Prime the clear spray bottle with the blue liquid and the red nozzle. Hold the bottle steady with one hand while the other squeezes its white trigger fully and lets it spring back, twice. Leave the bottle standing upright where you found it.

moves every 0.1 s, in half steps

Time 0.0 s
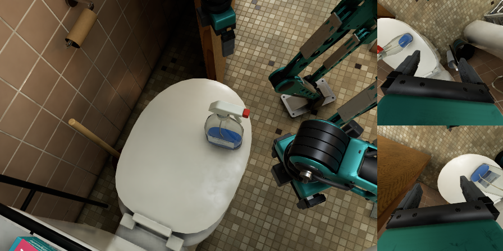C569 R492680373500600500536500407094e525627439 L524662278500600500536500407094e591615248

hold
R500500494496498504500 L500502504500502504500
R501502488490494508500 L502508508500506510500
R501504480485490515500 L503512514501510516500
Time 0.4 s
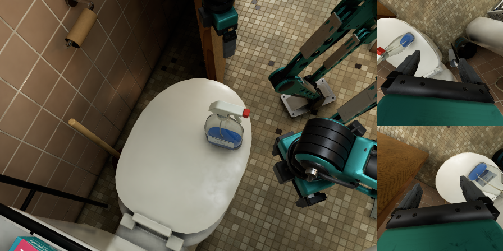C569 R492681371495600495539497408094e526627440 L524663279495600500533502406094e593615248

R501506474479488521500 L503514520501514520500
R503506470477488523500 L503516522501516524500
R503506470477486523500 L503516522501514524500
R503504468477486523500 L503518524501514524500
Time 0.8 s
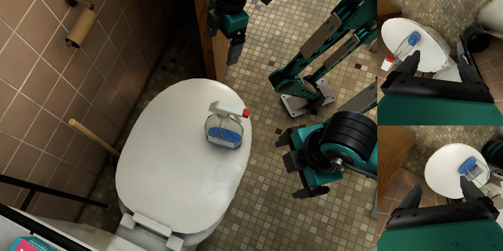C569 R493682364480595477549490413094e531627444 L525667284478597503522508403094e600615247

R503504470475486523500 L501518526501516524500
R503502470475486523500 L501518526501516524500
R503502470477486523500 L499520524501514524500
R503502470477488523500 L499522524501514524500
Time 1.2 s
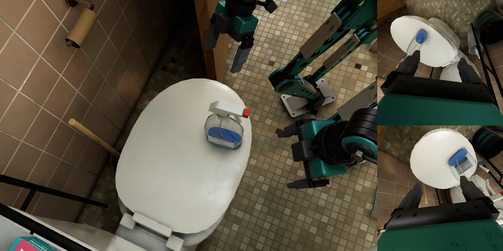C569 R493683357467585458560484422094e536628449 L525671290461592507508511401094e608615247

R505504470475488523500 L497520524501514524500
R505502470475486523500 L495522524501516524500
R505500470477486523500 L495524524501516524500
R505500470477486523500 L495524524501514522500
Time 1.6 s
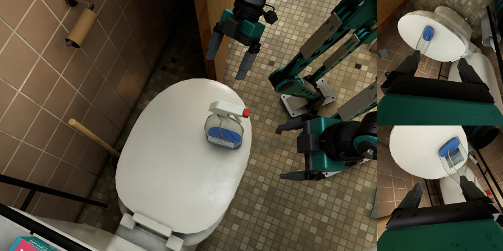C569 R494683351459569440571483431094e542629450 L524676295446583513495512401094e614616249

R507500470475486523500 L491526524501514524500
R507500470475486521500 L489528524501514524500
R507500472477486521500 L489530526501516524500
R507498472477486523500 L485532527501516524500
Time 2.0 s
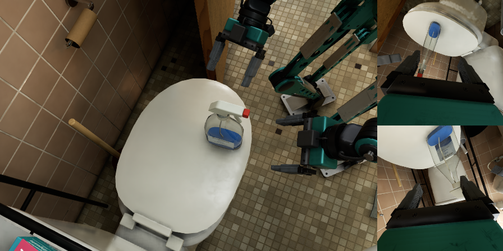C569 R496683344456550425580484443094e548631449 L522682301434572521481510402094e618619253

R507498472475488523500 L483534525501514524500
R507498470475488523500 L479536527501514524500
R509500472477486523500 L477538527501514524500
R509498474477486523500 L471544527501516524500
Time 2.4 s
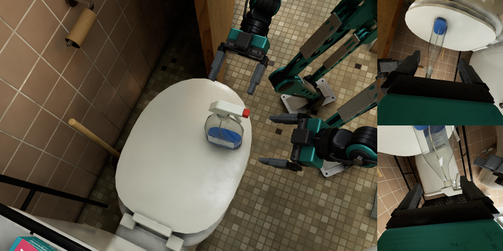C569 R497683338458527413588490454094e554635443 L517691307425559529469507405094e618625259

R509498474477486523500 L465550526501516522500
R509498474477488521500 L463550524501514520500
R507498476479488519500 L463546522501510518500
R507498482483490517500 L469540517501508514500
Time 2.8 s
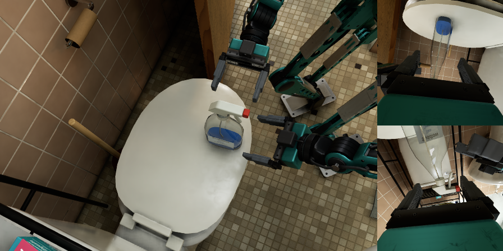C569 R499683333464506407593497464094e555639435 L509702312420547537459502409094e610633269

R505500488489492513500 L477530513500506510500
R504500492492496506500 L484518507500504506500
hold
hold
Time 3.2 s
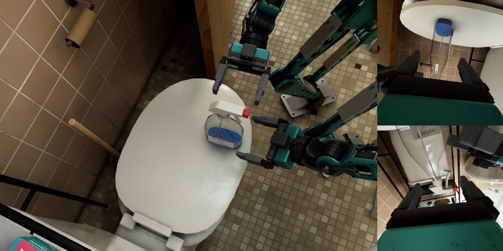C569 R500683331466500406594500466094e554640431 L506705313419544539456500410094e605635273

L498502502
R498500494 L484512509498500494500
R495500488 L469522517494500490500
R493500482 L453530524496500492500
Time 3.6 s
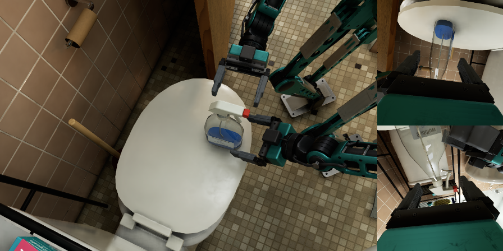C569 R499683329466500406594500466094e554640430 L501708316421548538456500410094e601636274

R493500478 L445536528498500494488
R493500476 L449532524
R493500480 L463524518500500498476
R493500484 L477516513
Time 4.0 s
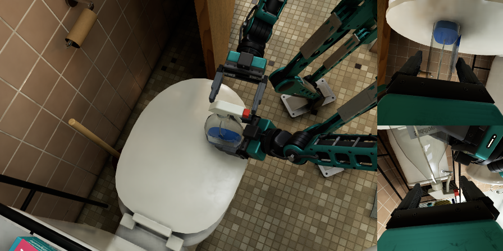C569 R498683325466500406594500466094e552641426 L491715321422550538456501410080e587638283

R495500488 L484510507
L492506504
hold
hold
L500500498500500500478
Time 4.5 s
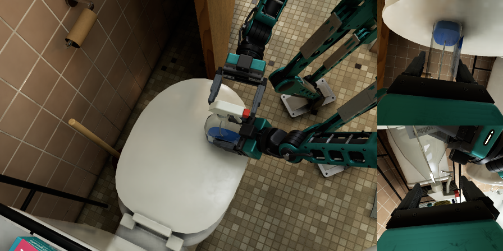C569 R497683324466500406594500466094e551641425 L490716322422550538456501410070e584638286

hold
hold
hold
hold
